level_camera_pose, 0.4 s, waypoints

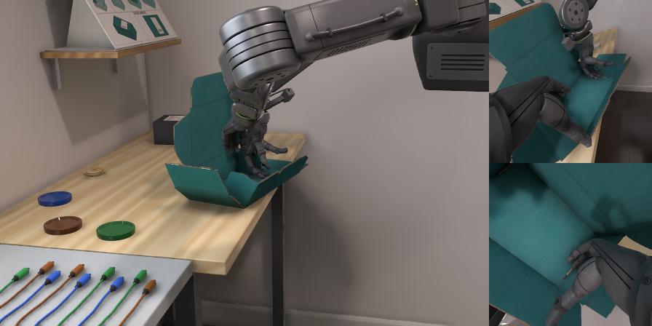R 51 410 1371, 58 75 -33, -65 67 37, 81, tips 13 -28 91, 18 67 105, 3 63 105, -11 68 103, -24 61 92. L 7 321 1195, 19 96 18, 50 7 -86, 81, tips 13 10 103, 18 -88 105, 3 -89 105, -10 -90 102, -24 -88 86. Base. Camera 1221, -1 28 96, 100 3 0
R513602593558575467435567537081t500500500i500500500m500500500r500500500l500500500 L502580549519596518550507414081t500500500i500500500m500500500r500500500l500500500 B500500500

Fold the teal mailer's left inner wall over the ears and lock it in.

R513604593559573466436568536081i501511500m499501500r501499500 L504580544528590534573503431081i500499500l500499499
